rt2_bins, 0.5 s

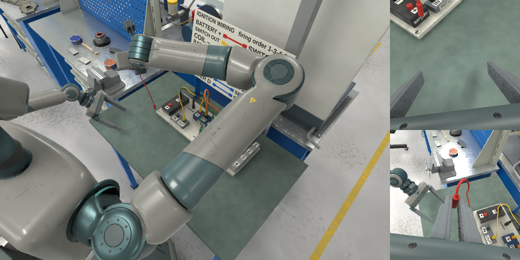R 530 127 467, 40 62 -67, 78 -61 -11, 12. L 527 300 74, 35 -61 -71, -87 -50 0, 120. Base. Camera 31 -410 1005, 53 30 -80, 49 -87 1

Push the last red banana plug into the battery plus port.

0 138 154 87 130 107 134 255 128 128 128 128 128 128 15 128 128 128
